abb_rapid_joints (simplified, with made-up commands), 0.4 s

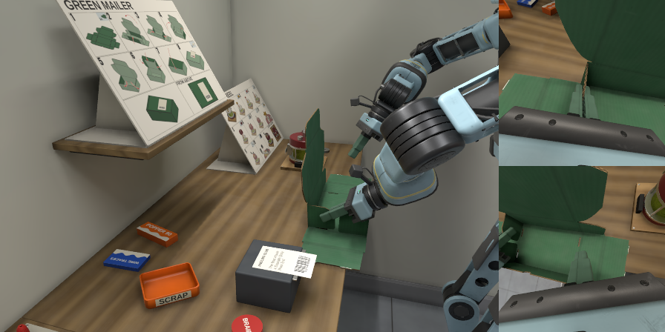R joints 66 51 -91 122 31 -61 63, 408 -169 878, 47 21 -85, 36 -93 -3, 0. L joints 72 20 -124 98 -6 -76 122, 451 89 795, 83 -4 -56, -5 -100 -1, 2. Torso joints 514. Base. Camera 363 966 1286, 29 -88 -38, -95 -31 -2
T_ROB_R: MoveAbsJ [66.0,51.2,-91.3,121.9,31.0,-60.6,63.4], v10, fine, tool0;
T_ROB_R: g_MoveTo 0.0;
T_ROB_L: MoveAbsJ [72.3,19.8,-124.3,98.1,-5.9,-75.6,121.5], v10, fine, tool0;
T_ROB_L: g_MoveTo 2.0;
Set_torso [513.5];
Set_base [0.0,0.0,0.0];

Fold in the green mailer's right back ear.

T_ROB_R: MoveAbsJ [59.8,54.1,-86.2,121.0,21.2,-57.7,77.3], v100, fine, tool0;
T_ROB_L: MoveAbsJ [71.8,19.3,-124.8,97.0,-6.6,-76.2,121.5], v20, fine, tool0;
T_ROB_L: g_MoveTo 0.0;
Set_base [0.1,0.0,0.0];
